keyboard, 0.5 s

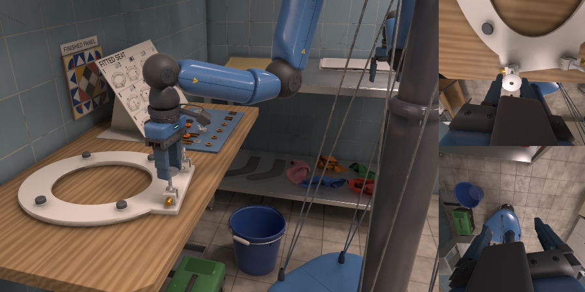R 657 398 1471, 0 100 0, 100 0 -1, 94. L -120 404 748, 0 100 0, 42 0 91, 40. Base. Camera 509, -1 42 91, 100 2 0

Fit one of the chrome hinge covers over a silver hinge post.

L> a1 f9 x9
